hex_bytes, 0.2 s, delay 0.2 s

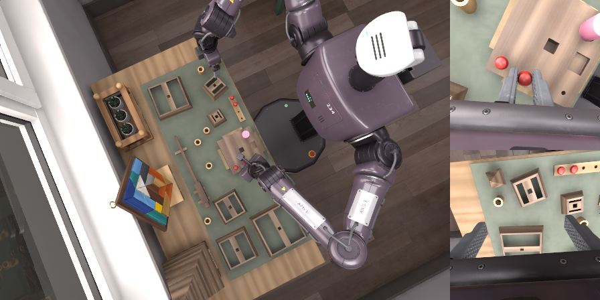R -60 928 452, 0 100 0, 44 0 -90, 110. L 84 1098 68, -26 94 23, 66 0 75, 20. Base. Camera 1191, 0 99 12, 100 0 0

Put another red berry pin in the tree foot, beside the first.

8058017FE8008008000007FF8047FD800800800E70800800800
